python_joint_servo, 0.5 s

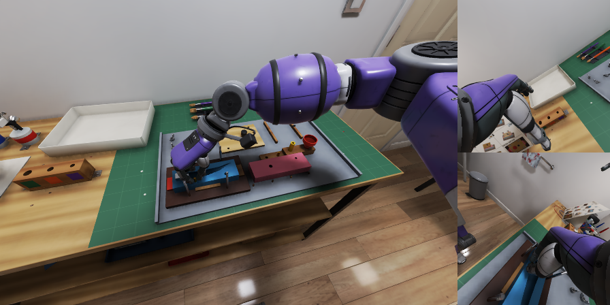R joints 122 37 -102 110 109 -46 -38, 426 10 67, 3 2 -100, -17 99 2, 0, tips 15 35 125, 16 57 126, 6 44 67, -10 41 60. L joints 142 76 -76 106 87 -92 30, 477 353 328, 0 0 -100, -100 0 0, 96, tips 15 12 123, 21 -106 124, 4 -106 125, -13 -107 122. Torso joints 389. Base. Head -14 48. Camera 176 -19 427, 65 -16 -74, -24 -97 0
right.servo_j([2.121, 0.639, -1.778, 1.911, 1.897, -0.802, -0.657])
right.gripper.move(0.000)
right.move_thumb(0.015, 0.035, 0.125)
right.move_index(0.016, 0.057, 0.126)
right.move_middle(0.006, 0.044, 0.067)
right.move_ring(-0.010, 0.041, 0.060)
left.servo_j([2.487, 1.321, -1.321, 1.859, 1.518, -1.602, 0.530])
left.gripper.move(0.096)
left.move_thumb(0.015, 0.012, 0.123)
left.move_index(0.021, -0.106, 0.124)
left.move_middle(0.004, -0.106, 0.125)
left.move_ring(-0.013, -0.107, 0.122)
torso.move(0.389)
base.move(0.000, 0.000, 0.000)
head.move(-0.244, 0.837)

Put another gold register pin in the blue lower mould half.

right.gripper.move(0.010)
right.move_thumb(0.015, 0.030, 0.125)
right.move_index(0.015, 0.065, 0.126)
right.move_middle(0.006, 0.042, 0.072)
right.move_ring(-0.010, 0.040, 0.065)
